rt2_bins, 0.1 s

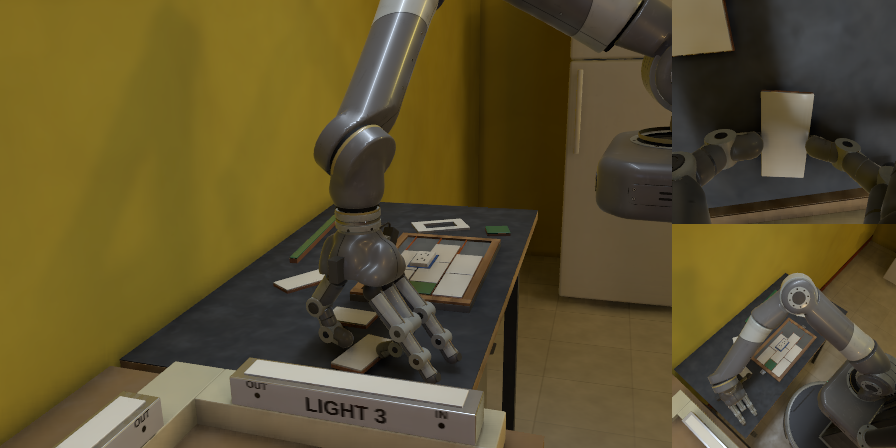R 427 379 15, -1 0 -100, -99 13 1, 39, tips 0 -32 158, 30 118 163, 0 31 160, -30 117 164. Base. Camera 50 1175 462, 44 -85 -29, -89 -45 -5

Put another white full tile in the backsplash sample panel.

0 128 128 128 128 129 128 214 128 128 128 128 128 128 128 128 128 128 126 129 128 128 128
